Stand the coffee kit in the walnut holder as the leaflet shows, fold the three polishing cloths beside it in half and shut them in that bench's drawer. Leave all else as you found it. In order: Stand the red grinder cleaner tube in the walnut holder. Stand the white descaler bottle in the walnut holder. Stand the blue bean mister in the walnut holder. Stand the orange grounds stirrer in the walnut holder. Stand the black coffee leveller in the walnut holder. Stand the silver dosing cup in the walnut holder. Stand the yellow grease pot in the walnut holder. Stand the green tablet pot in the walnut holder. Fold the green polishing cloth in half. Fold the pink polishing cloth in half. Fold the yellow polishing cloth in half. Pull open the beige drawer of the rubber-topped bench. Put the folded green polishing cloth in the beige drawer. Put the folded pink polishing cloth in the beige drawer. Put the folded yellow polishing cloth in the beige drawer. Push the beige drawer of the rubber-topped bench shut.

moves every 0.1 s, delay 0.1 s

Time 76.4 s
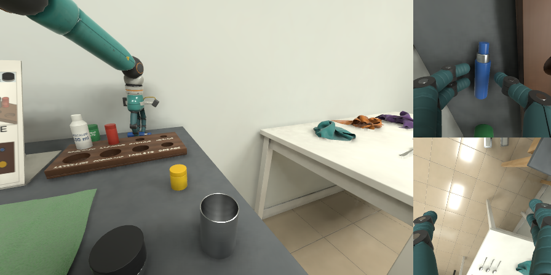C521 R586466243501600501430500572126t500425646i512574647m488574647e603442178 L434552402492600502512503401034t500526645i512475647m488475647e421463333 E546521

L505500500497500506500t500501500
L503500501498500505500
L503500501499500503500
L501500500
hold
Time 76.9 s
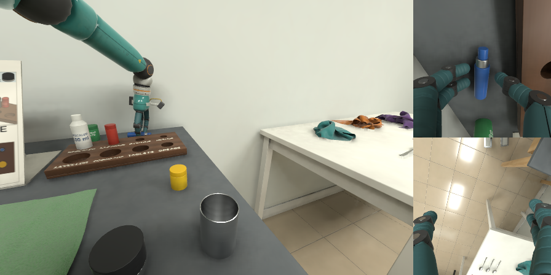C521 R586466243501600501430500572126t500425646i512574647m488574647e603442178 L435552402483599498512500401035t500527645i512475647m488475647e429466335 E546521

hold
hold
L501502500
L501503500
L501503500
hold
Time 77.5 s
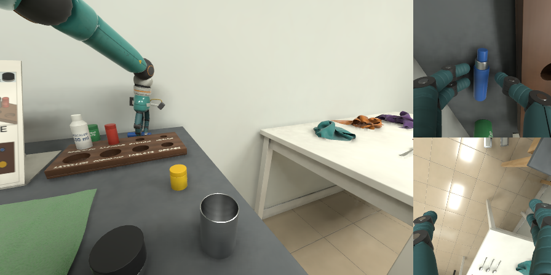C521 R586466243501600501430500572126t500425646i512574647m488574647e603442178 L436552402483599498512500401035t500527645i512475647m488475647e429467336 E546521

hold
Lt500496500i500505500m500504500
Lt500495500i500506500m500505500
Lm500505500
Lt500495500i500506500m500505500
